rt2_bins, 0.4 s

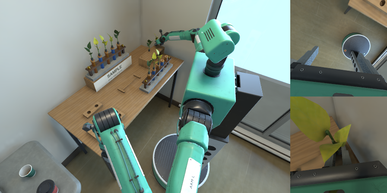R 586 -891 965, 60 -39 -70, -55 -84 -1, 17. L 365 432 1223, 0 0 -100, 0 -100 0, 110. Base. Camera 157 639 1852, 23 -62 -75, -94 -35 0

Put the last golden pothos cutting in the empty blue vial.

0 127 129 165 128 128 128 255 128 128 128 128 128 128 0 128 128 128
